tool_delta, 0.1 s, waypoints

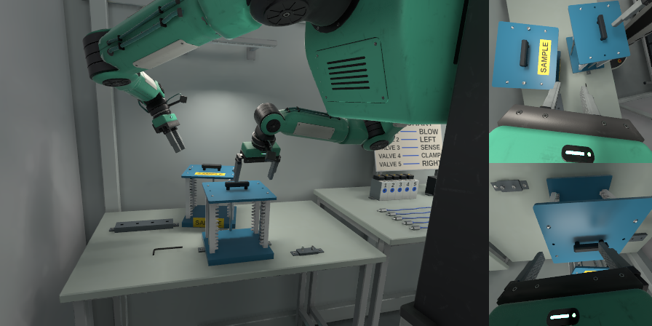R 38 243 887, -15 91 38, -93 0 -37, 110. L -223 177 998, 47 88 -5, -10 0 -99, 40. Base. Camera 499, 1 22 98, 100 -3 0

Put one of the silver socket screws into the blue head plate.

R537428496491512478500 L500500500499500498500 B500499500
